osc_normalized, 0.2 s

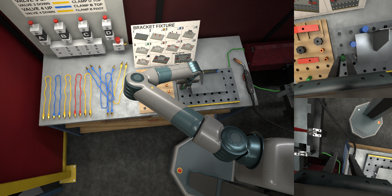R 486 -182 161, 0 0 -100, -34 94 0, 46. L 434 392 56, 0 0 -100, 33 -94 0, 21. Base. Camera -40 532 1199, 29 6 -96, 24 -97 2

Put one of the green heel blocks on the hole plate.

[0.000, 0.000, 0.000, 0.000, 0.000, 0.000, 0.28, 0.000, 0.002, 0.000, 0.000, 0.000, 0.000, 1.00, 0.000, 0.000, 0.000]
